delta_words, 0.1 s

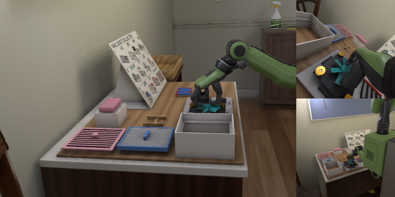R 182 399 1142, -2 100 0, -100 -2 -6, 14, tips 17 27 106, 17 67 107, 7 45 63, -10 43 56. Base. Camera 1238, -2 30 95, 100 6 0

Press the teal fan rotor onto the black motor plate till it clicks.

R right 3 down 14 away 2 tipright 1 close 14t500504499i501491498m500499500r500500500 B500500500
